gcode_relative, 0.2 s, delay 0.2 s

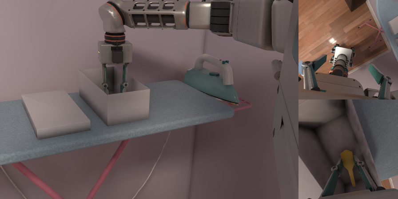R 551 -659 918, 0 0 -100, -84 -54 0, 37. L 340 -48 1271, 0 0 -100, 0 -100 0, 144. Camera 174 248 1281, 26 -90 -35, -96 -29 4

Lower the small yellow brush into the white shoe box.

T1 G91 G1 X0.0 Y0.0 Z-1.0 A0.0 B0.0 C0.0 S1.1
